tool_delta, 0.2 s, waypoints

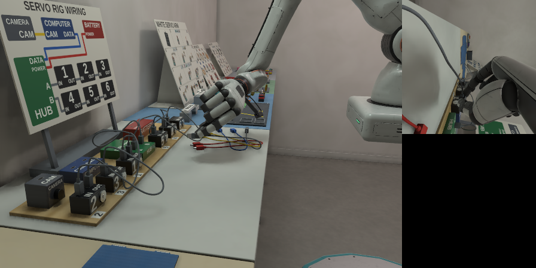R -6 261 948, -80 53 -26, 17 -22 -96, 0, tips 32 58 173, 31 88 178, 8 53 98, -14 52 85, -30 52 79. Base. Camera 344, 0 28 96, 100 -1 0

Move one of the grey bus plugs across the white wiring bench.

R506512512490504487500t501505498i500495499r500499501l501500500 B500500500
